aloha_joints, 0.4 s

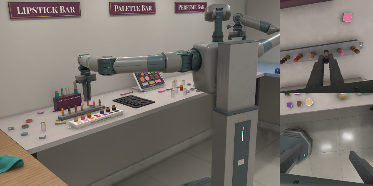R joints 161 80 -131 120 -65 110 -139, 381 -475 308, 0 0 -100, 0 -100 0, 128. L joints 97 82 -98 82 -89 89 16, 505 689 92, 0 0 -100, 26 -97 0, 13. Torso joints 686. Base. Camera -1314 1193 622, 87 -42 -26, -45 -89 -3
[1.686, 1.424, -1.707, 1.435, -1.554, 1.549, 0.272, 0.10, 2.813, 1.391, -2.283, 2.101, -1.137, 1.918, -2.430, 1.00, 0.686, 0.000, 0.000, 0.000]

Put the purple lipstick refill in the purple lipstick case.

[1.762, 1.609, -1.608, 1.712, -1.558, 1.726, 0.367, 0.00, 2.814, 1.392, -2.283, 2.101, -1.136, 1.919, -2.429, 1.00, 0.686, 0.000, 0.000, 0.000]
